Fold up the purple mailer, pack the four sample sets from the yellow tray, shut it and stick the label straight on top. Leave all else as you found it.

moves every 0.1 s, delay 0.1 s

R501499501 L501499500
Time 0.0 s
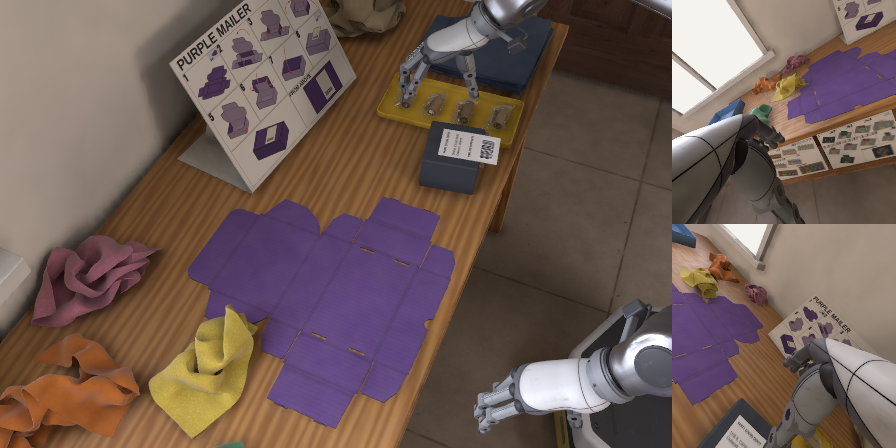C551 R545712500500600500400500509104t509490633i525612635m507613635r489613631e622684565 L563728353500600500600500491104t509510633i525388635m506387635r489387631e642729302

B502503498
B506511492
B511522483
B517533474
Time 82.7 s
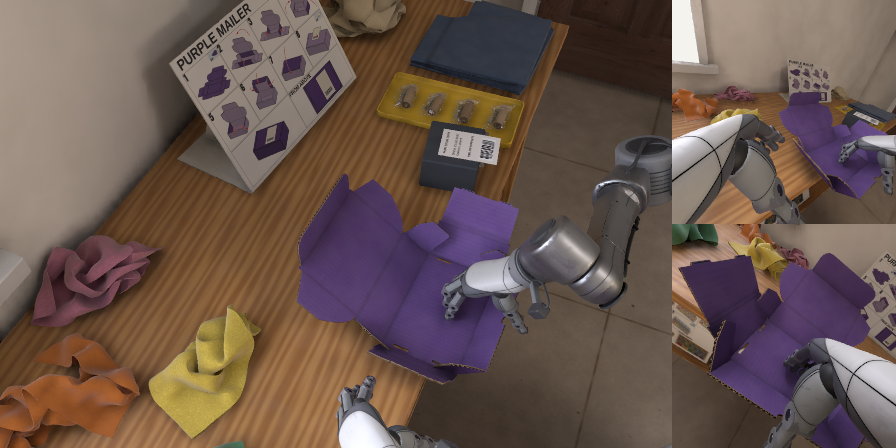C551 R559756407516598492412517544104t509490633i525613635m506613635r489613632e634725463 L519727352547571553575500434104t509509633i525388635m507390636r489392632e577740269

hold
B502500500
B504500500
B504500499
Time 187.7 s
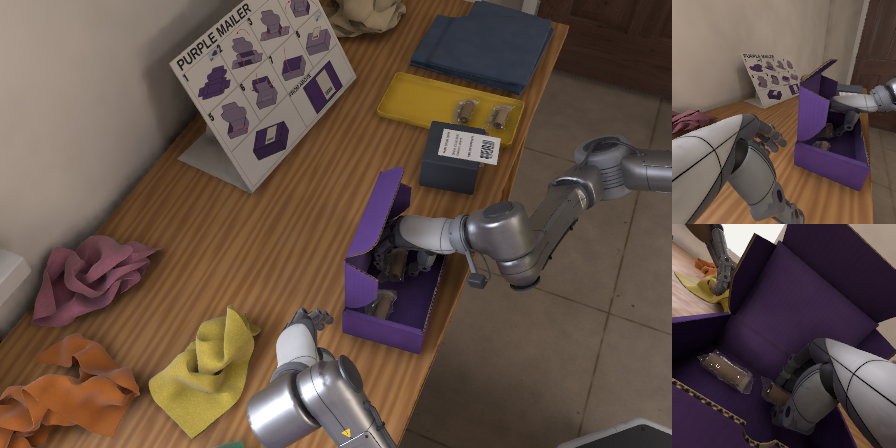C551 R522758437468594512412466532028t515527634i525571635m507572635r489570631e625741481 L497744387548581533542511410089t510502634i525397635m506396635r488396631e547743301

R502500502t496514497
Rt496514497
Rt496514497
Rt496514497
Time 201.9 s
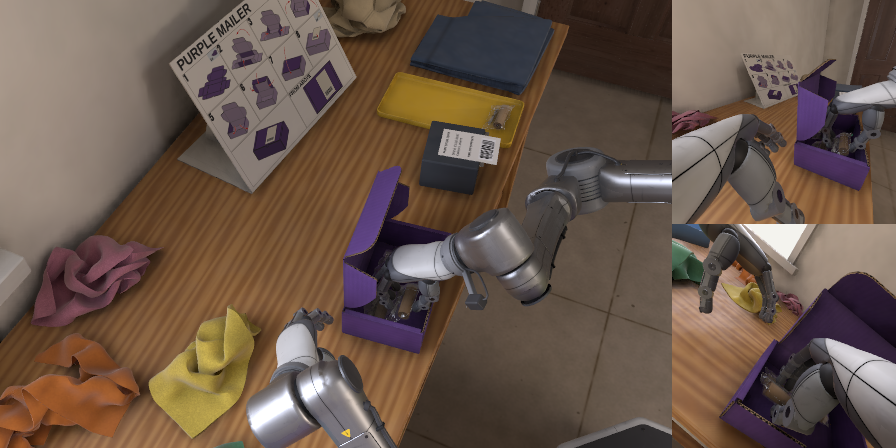C551 R525752413497600501405496531029t515528634i525573635m507573635r489570631e607734466 L497744387548581533542511410089t510502634i525397635m506396635r488396631e547743301

R501515501497500490500t498512497
Rt498512497
Rt498512497
Rt498512497
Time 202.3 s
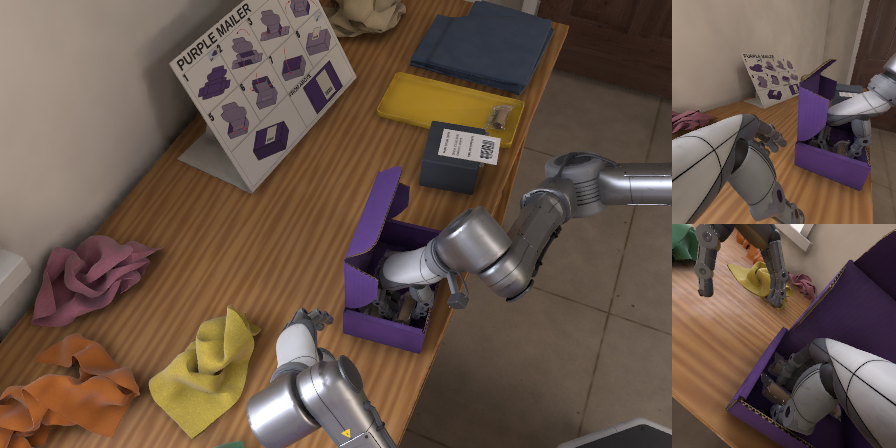C551 R525757413509600497406509532029t515528634i525573635m507573635r489570631e606734464 L497744386548581533542511410089t510502634i525397635m506396635r488396631e547743301

R501500501t498512497i499490497
Rt499509498i499493498
Rt500503500i500498500m500499500r500499500
Rt500499500i500501500m500501500r500501500
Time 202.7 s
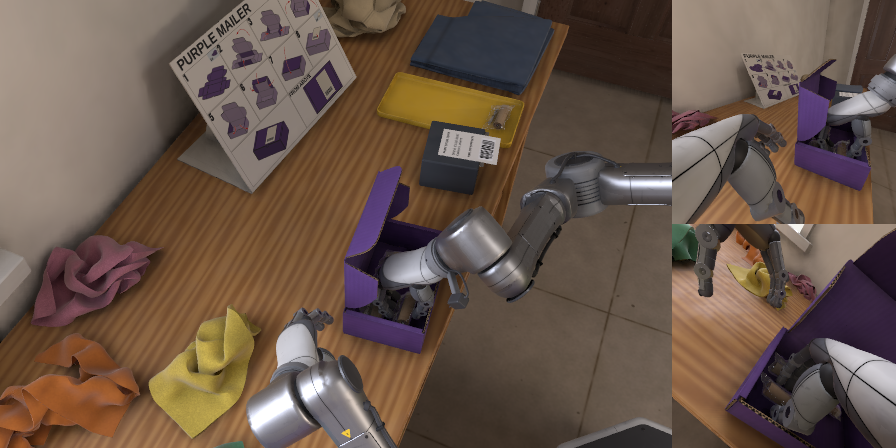C551 R525757413508600498405509531029t515528634i525573635m507573635r489570631e606734464 L497744386548581533542511410089t510502634i525397635m506396635r488396631e547743301

hold
Ri500501500m500502500r500502500
Rt500499500i500501500
Rt500498500i500502500m500503500r500503500
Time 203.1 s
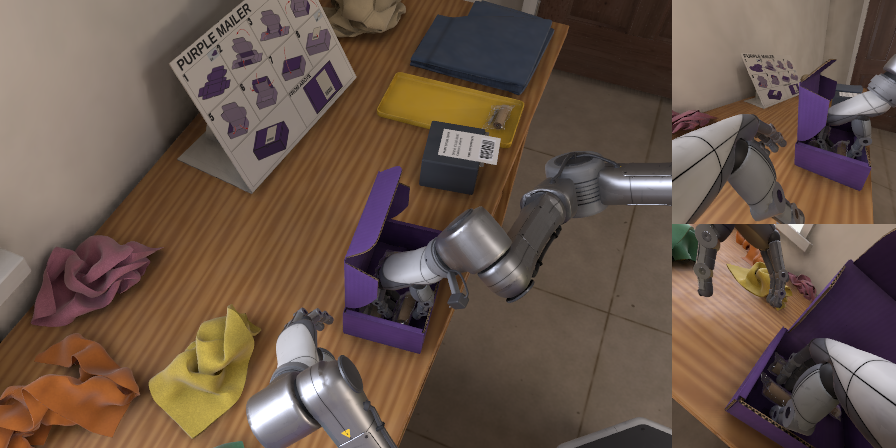C551 R525757413508600498405509532032t515527634i525575636m507574635r489571632e606734464 L497744387548581533542511410089t510502634i525397635m506396635r488396631e547743301

Rt500497500m500503500r500502500
Rm500503501
Rt500497500m500503501
R501498500500500501500
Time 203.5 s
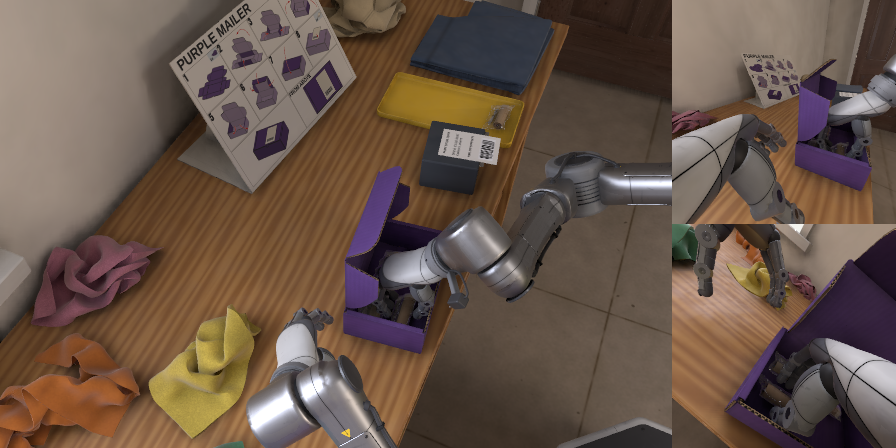C551 R525757413508600498406509532035t515526634i525577636m507576635r489573632e606734464 L497744387548581533542511410089t510502634i525397635m506396635r488396631e547743301

R502488500502500507500m500502500
R503476500504500514500t500498500
R504468500506500518500t500499500m500499500
R506468501506500518500t500498500i500502500m500501500r500502500
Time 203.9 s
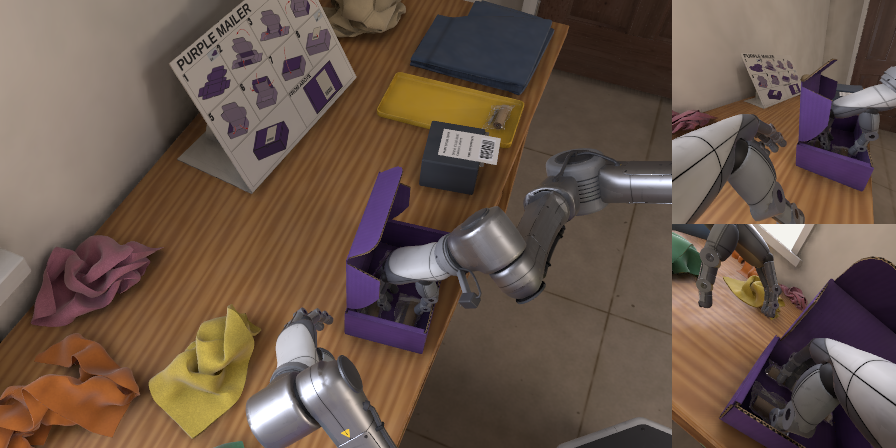C551 R525751413496600501405495532038t514523634i525577636m507578635r489573632e607734466 L497744387548581533542511410089t510502634i525397635m506396635r488396631e547743301

R513471507504500514500t500498500i500505500m500503500r500507500e507495515
R521473514503500509500i500504500r500508500
R530475524t500498501
R536478531
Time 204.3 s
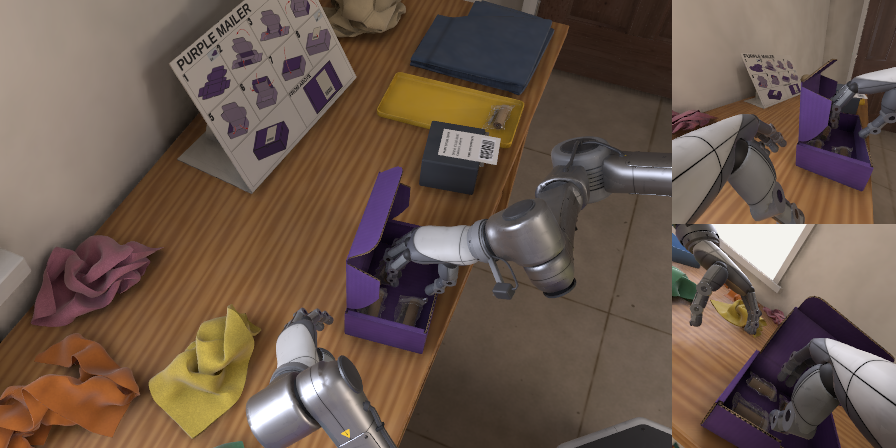C551 R530740417478597507408477531043t514521634i525581636m507581635r489581632e610733471 L497744387548581533542511410089t510502634i525397635m506396635r488396631e547743301

R534484539499500498500e527497533
R529490546499500496500e532496535
R524495551499501496500m499500500e536495535
R522497553499501496500
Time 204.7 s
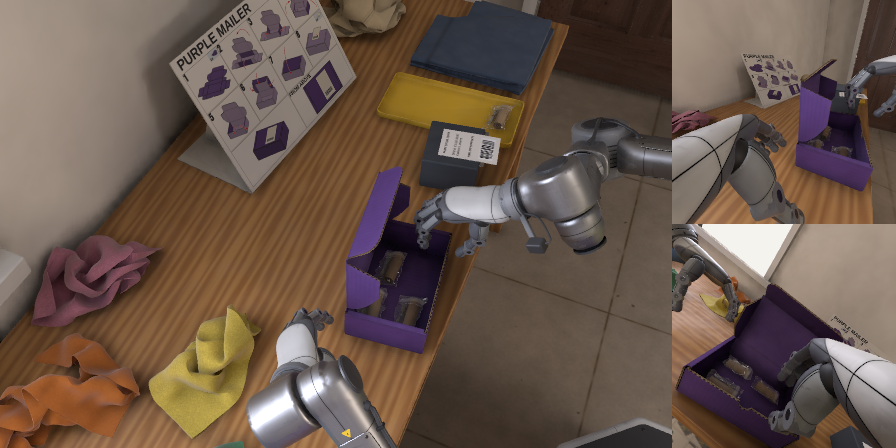C551 R543734433480598506407479531045t514520634i525581636m507581635r489582632e621732484 L497744387548581533542511410089t510502634i525397635m506396635r488396631e547744301

R521498553499500496500
R521497553499500496500
R521498553499500496500
R521498553499501496500t500499500i500501500m500501500r500501500
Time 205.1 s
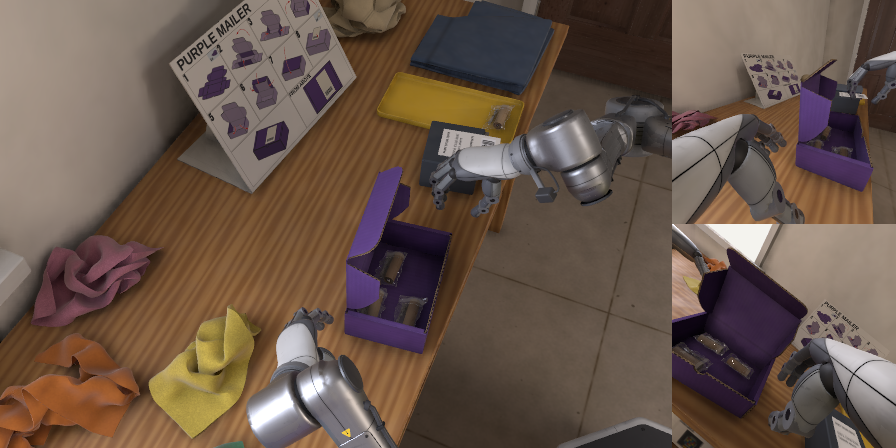C551 R552733454485599505406485531045t514520634i525581636m506581635r489582632e638730497 L497744387548581533542511410089t510502634i525397635m506396635r488396631e547743301

R522499551499502497500t499496500i500505500m500504500r500504500
R523500551499503497500i500504500e544488519
R524502551499504498500e544488516
R524502551499505498500
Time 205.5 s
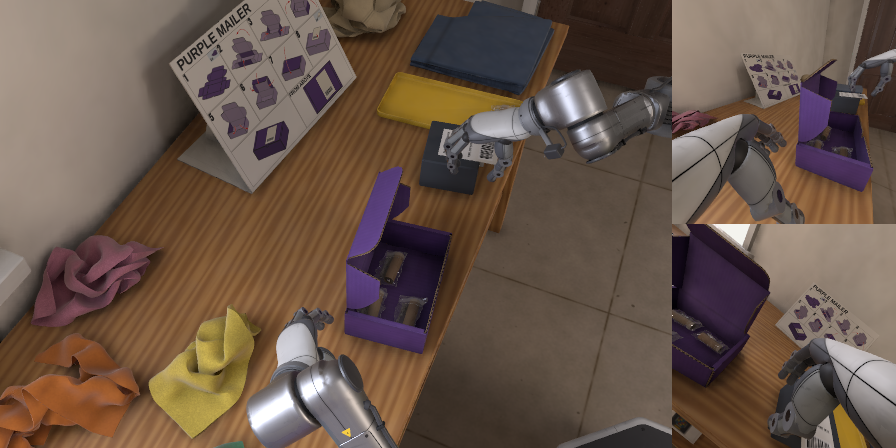C551 R560734472489599503406489533051t513517634i525585636m506585635r489585632e656726506 L497744387548581533542511410089t510502634i525397635m506396635r488396631e547743301

R524502550500505498500
R524502550500505497500
R525502550499504497500
R525502550499504498500
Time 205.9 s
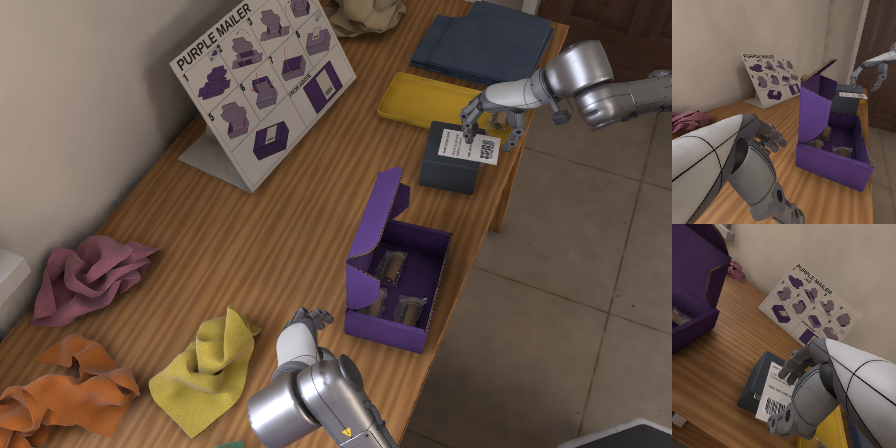C551 R571735496494600502409493540053t513516634i525585636m506585635r489586632e674721510 L497744387548581533542511410089t510502634i525397635m506396635r488396631e547743301

R525501551500505498500
R524502550500505498500
R524502550499505498500
R524502549499504498500
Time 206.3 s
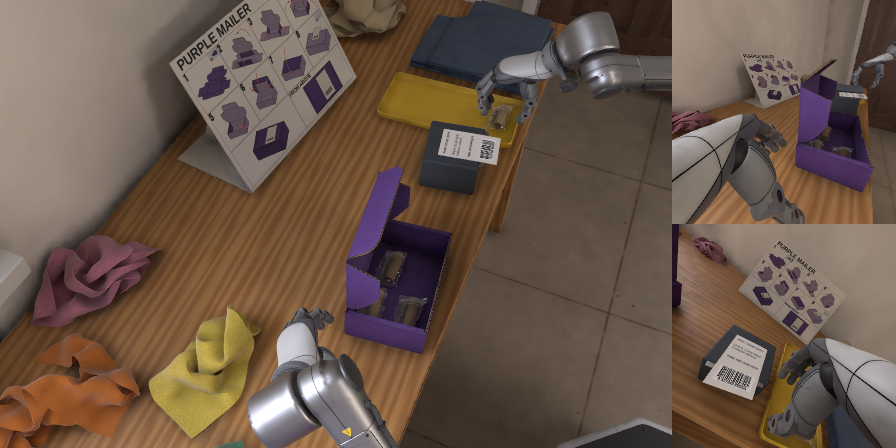C551 R581736516496600501411496546053t513516634i525585636m506585635r489586632e689715511 L497744387548581533542511410089t510502634i525397635m506396635r488396631e547743301

R524501549500504498500
R523501547500504498500
R515500530500503498500
hold
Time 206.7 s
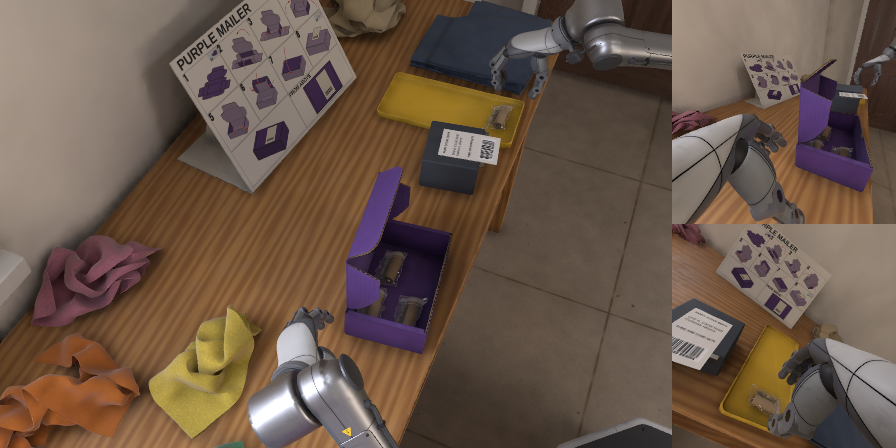C551 R591737536499600499414500551053t513516634i525585636m506585635r489586632e698710511 L497744387548581533542511410089t510502634i525397635m506396635r488396631e547743301

R501499499501501500500
R500499498
hold
R500500499500499500500t501503500i500498500m500498500r500498500
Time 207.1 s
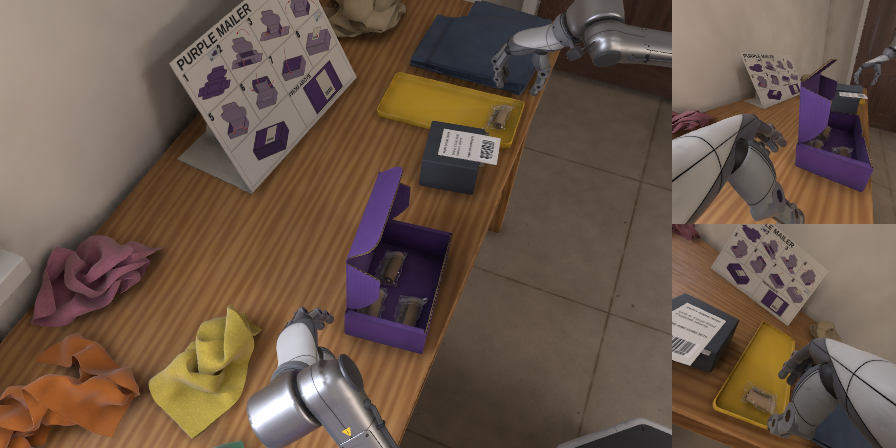C551 R591737537500600500414500552053t513516634i525585636m506585635r489586632e699710511 L497744387548581533542511410089t510502634i525397635m506396635r488396631e547743301

R496508499500495500500i500499500m501500500r500497500
R491516500501490500500t501508499i500496500m500498500
R488521501501487500500t500501500i500498500m500498500
R489522501500488500500t500505499i500496499
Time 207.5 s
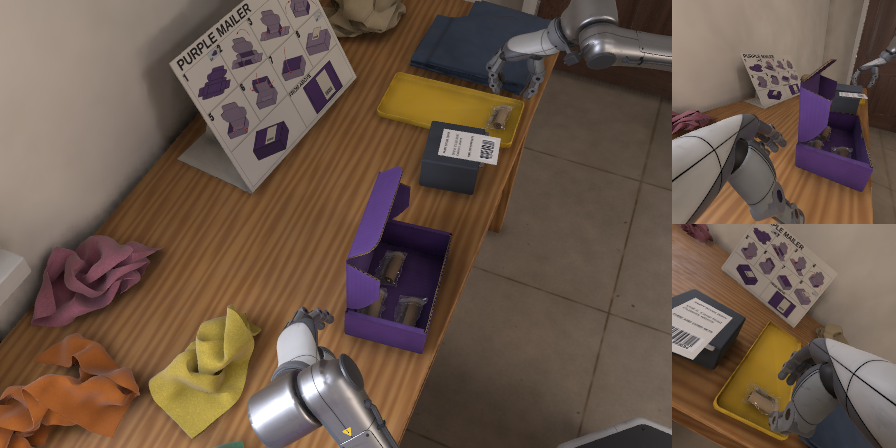C551 R589742537500600500410500543045t514522634i525582636m506584635r489583632e698711511 L497744387548581533542511410089t510502634i525397635m506396635r488396631e547743301

R494526500500492500500t500498500i500500499
R498528499i500501500
R500526499
R501522498
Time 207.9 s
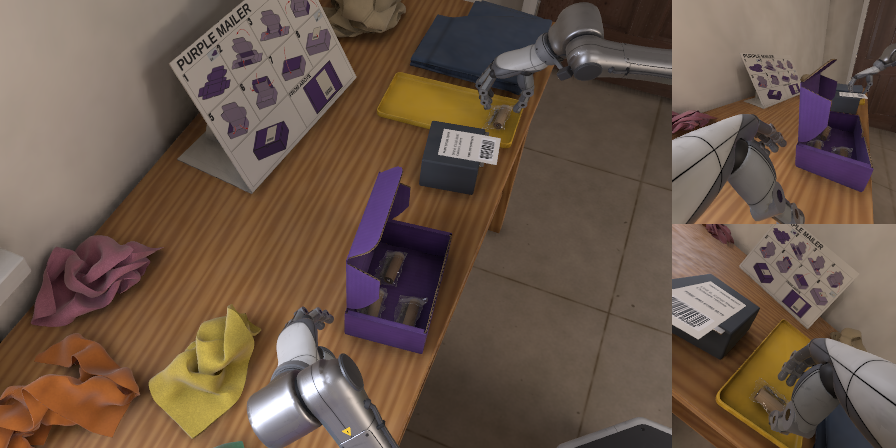C551 R586753538500600500406500534045t514521634i525582635m506582635r489583632e695717510 L497744387548581533542511410089t510502634i525397635m506396635r488396631e547743301

R501516499t500499500
R501511499
R500505499
R500501498
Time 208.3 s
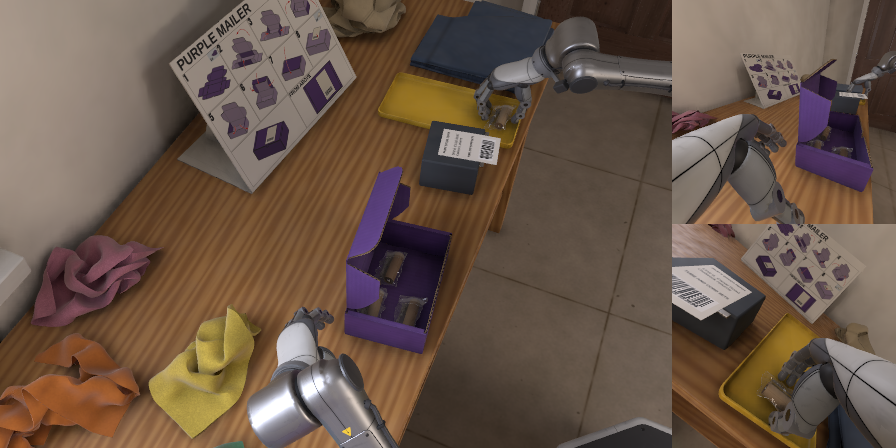C551 R586760538500600500406500534046t514520634i525582635m506582635r489583632e696721509 L497744387548581533542511410089t510502634i525397635m506396635r488396631e547743301

hold
Rt500501500i500498500m500499500r500498500
Rt501504500i500495500m500495500r500494500
Ri500495500
Rt501504500i500495500m500495500r500494500
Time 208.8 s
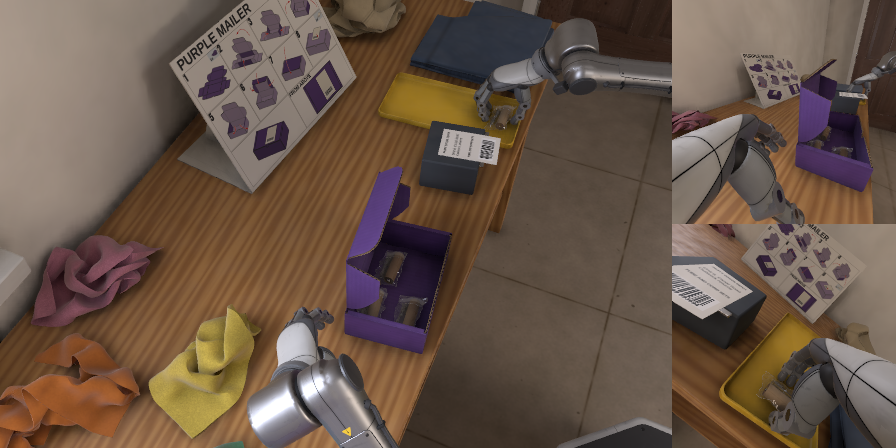C551 R586760538500600500406500535043t514521634i525580635m506580635r489580632e696721509 L497744387548581533542511410089t510502634i525397635m506396635r488396631e547743301

Rt501503500i500495500m500495500r500494500
Rt501503500i500495500m500495500r500494500
Rt500499500i500495500m500495500r500494500
R501499499t500502500i500499500m500500499r500496500
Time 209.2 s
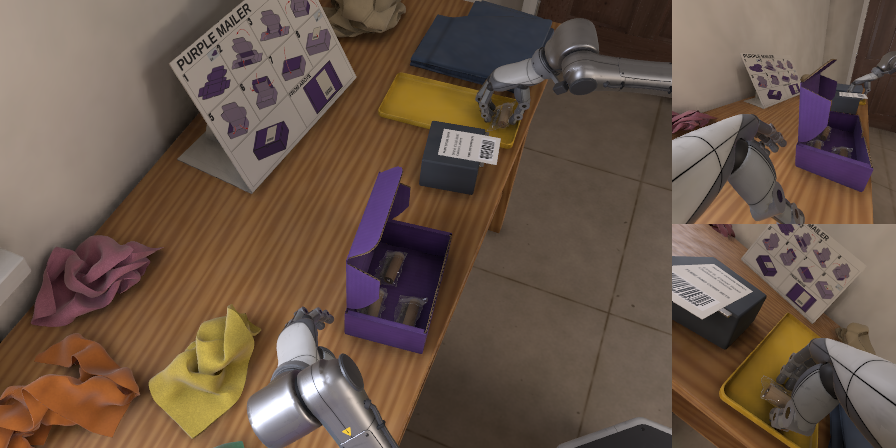C551 R586760538500600500406500535034t514524634i525574636m506574635r489573632e696721509 L497744387548581533542511410089t510502634i525397635m506396635r488396631e547743301

Rt501509498i500497499m500500499r500498499
Rt501515497i499495498m500498499
Rt501514497i499493498r500496499
Rt500512498i499491498m500496500r500496499
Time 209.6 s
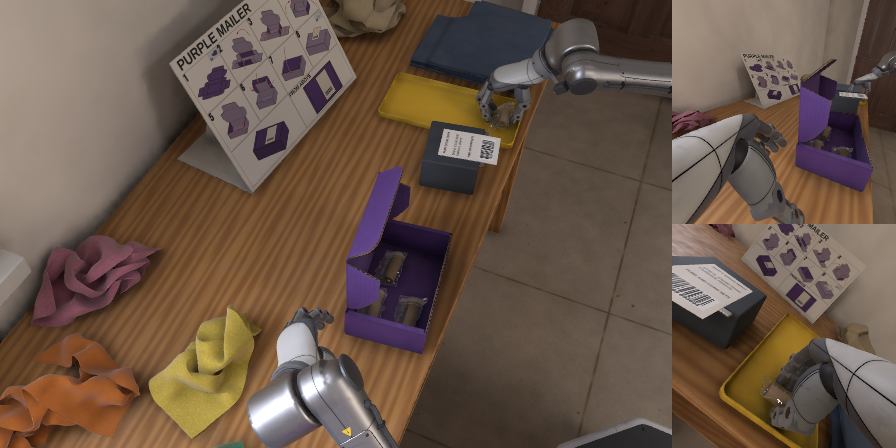C551 R586760538500600500406500535030t515527634i525573635m506573635r489571632e696721509 L497744387548581533542511410089t510502634i525397635m506396635r488396631e547743301

R501498499t500512498m500496499
Rt500512498r500496499
Rt500513497
R501499499t500513497
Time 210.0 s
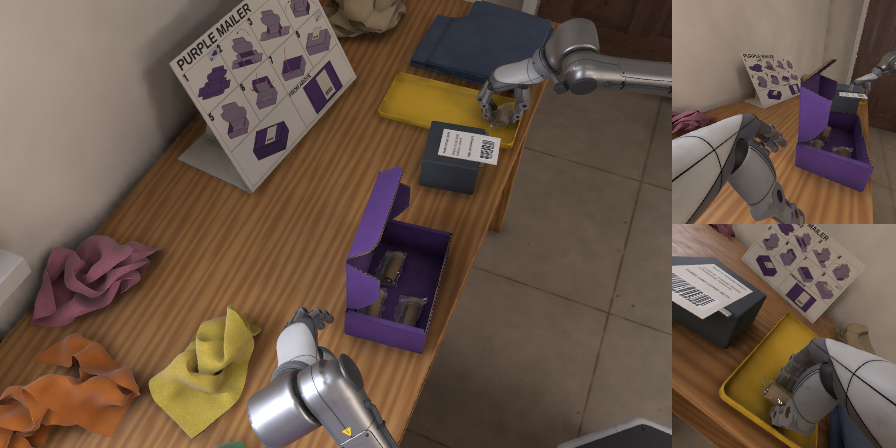C551 R587760538500600500406500535029t515527634i525572635m506572635r489570631e696721509 L497744387548581533542511410089t510502634i525397635m506396635r488396631e547743301

Rt500513497
Rt500513497
Rt500513497
R502499498t500513497
Rt500513497
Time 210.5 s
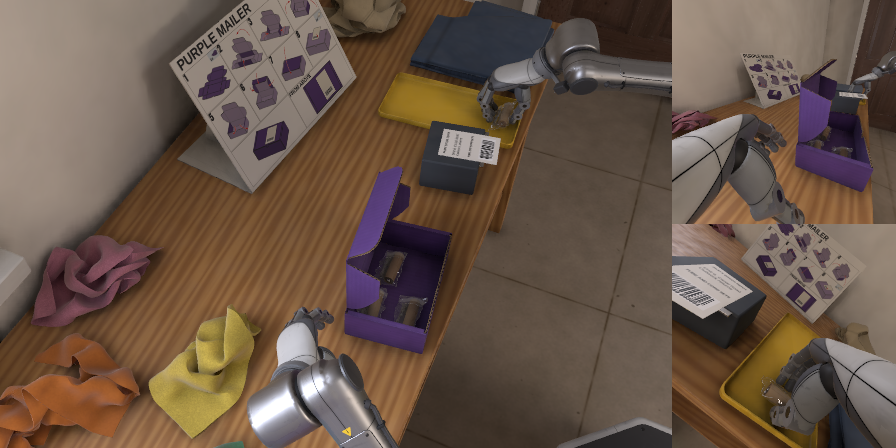C551 R587760538500600500406500534029t515527634i525572635m506572635r489569631e696721509 L497744387548581533542511410089t510502634i525397635m506396635r488396631e547743301

Rt500513497
Rt500513497
Rt500513497
Rt500513497
Rt499513497
Rt499513497
Rt499513497
Rt499513497
Rt499513497
R501498499t499513497
Rt499513497
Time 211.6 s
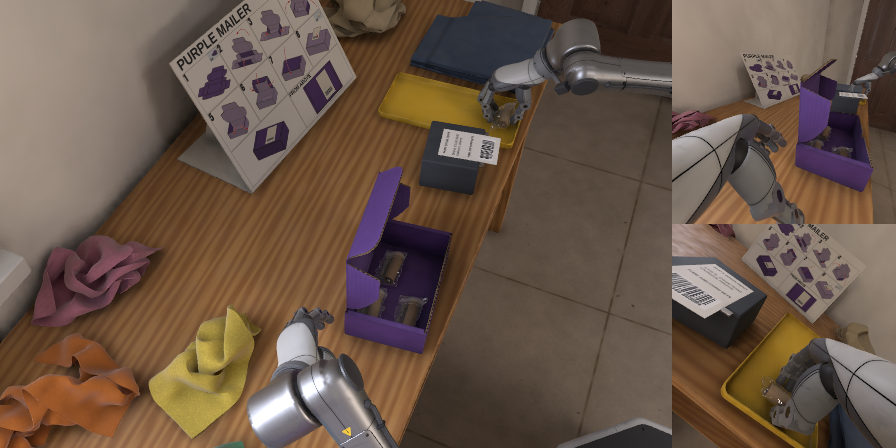C551 R587760538500600500406500535029t515527634i525572635m506572635r489569631e696721509 L497744387548581533542511410089t510502634i525397635m506396635r488396631e547743301

R500498499t499513497
Rt499513497
Rt499513497
Rt499513497
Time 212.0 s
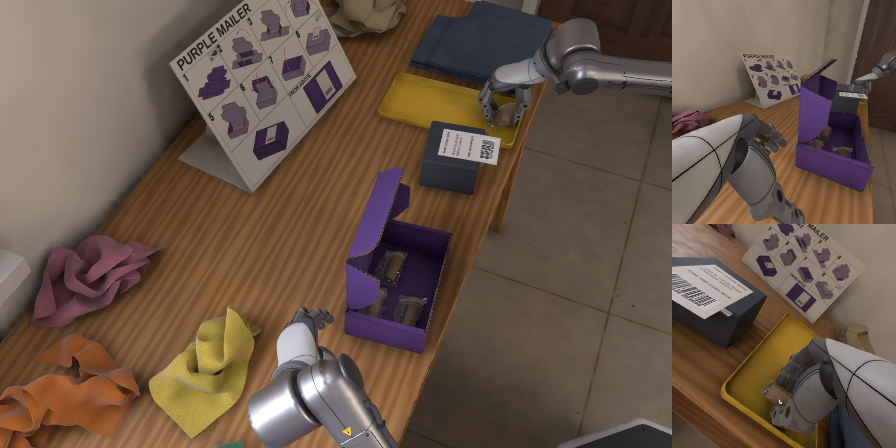C551 R587759538500600500406500535029t515527634i525572635m506572635r489569631e696721509 L497744387548581533542511410089t510502634i525397635m506396635r488396631e547743301

Rt499513497
Rt499513497
Rt498513497
Rt498513497
R501495499t498513497m500496499
R501479499t498513497
R500462498t498513497
R498455494t498513497r500498500
R496459486t498513497
